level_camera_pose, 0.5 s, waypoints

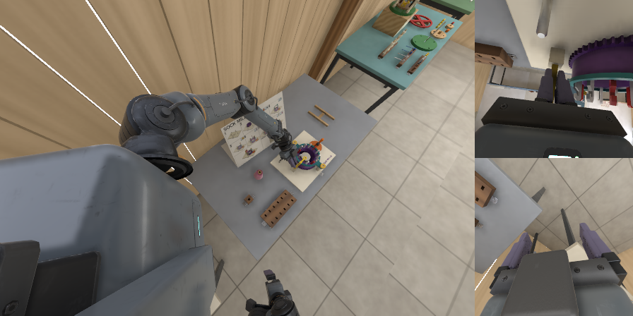R 126 734 -234, 0 100 0, 17 0 -98, 94. L 335 880 313, 50 70 -52, 72 0 69, 11. Base. Head 80 68. Camera 954, 0 93 37, 100 0 0
R532683191500600500517500402094 L584720328550570448572500569011 B500500500 E500500

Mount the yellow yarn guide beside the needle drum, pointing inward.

L584720328550570448572500569022
